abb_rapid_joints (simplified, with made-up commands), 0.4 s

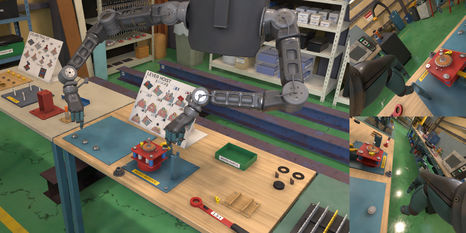R joints 8 81 -37 81 127 -43 -78, 436 -530 174, 0 0 -100, 70 72 0, 26, tips 15 18 124, 15 76 125, 6 43 74, -10 40 66. L joints 44 23 -83 104 18 -62 50, 429 -72 176, 3 -1 -100, -80 60 -3, 12, tips 15 -27 124, 15 -66 125, 7 -43 74, -10 -40 66. Torso joints 607. Base. Camera 1581 371 947, -83 -32 -46, -37 93 2
T_ROB_R: MoveAbsJ [7.7,80.6,-37.1,80.9,127.5,-42.5,-77.7], v10, fine, tool0;
T_ROB_R: g_MoveTo 26.4;
T_ROB_R: Set_thumb [15.0,18.2,124.2];
T_ROB_R: Set_index [15.4,75.6,124.9];
T_ROB_R: Set_middle [6.4,43.5,74.5];
T_ROB_R: Set_ring [-10.0,40.2,65.9];
T_ROB_L: MoveAbsJ [44.3,22.5,-82.6,104.1,17.9,-62.3,49.8], v10, fine, tool0;
T_ROB_L: g_MoveTo 12.4;
T_ROB_L: Set_thumb [14.8,-27.5,124.1];
T_ROB_L: Set_index [15.4,-66.4,125.4];
T_ROB_L: Set_middle [6.5,-43.4,73.8];
T_ROB_L: Set_ring [-10.0,-40.5,65.9];
Set_torso [607.3];
Set_base [0.0,0.0,0.0];

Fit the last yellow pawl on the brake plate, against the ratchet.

T_ROB_R: MoveAbsJ [7.8,80.6,-37.1,80.9,127.4,-42.5,-77.6], v10, fine, tool0;
T_ROB_R: g_MoveTo 26.8;
T_ROB_R: Set_thumb [15.0,18.1,124.3];
T_ROB_R: Set_index [15.4,76.2,124.8];
T_ROB_R: Set_middle [6.4,43.5,74.6];
T_ROB_R: Set_ring [-10.1,40.0,65.8];
T_ROB_L: MoveAbsJ [43.3,35.2,-80.6,105.5,21.4,-54.2,48.0], v300, fine, tool0;
T_ROB_L: g_MoveTo 12.5;
T_ROB_L: Set_thumb [15.0,-26.8,124.1];
T_ROB_L: Set_index [15.3,-66.4,125.4];
T_ROB_L: Set_middle [6.5,-43.4,73.9];
T_ROB_L: Set_ring [-10.0,-40.4,65.2];
